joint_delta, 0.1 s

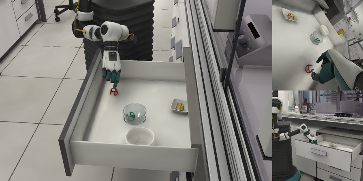R joints 0 11 116 -13 -81 28, 410 -343 61, -7 -13 -99, 89 -46 -1, 23, tips 16 20 124, 15 73 125, 7 44 74, -10 40 66, -21 39 60. Torso joints 254. Camera 1294 -947 776, -63 52 -58, 64 77 -1

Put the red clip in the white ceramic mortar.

R495496477495527505505t500497500i500504500m500500499r500500500l500500500
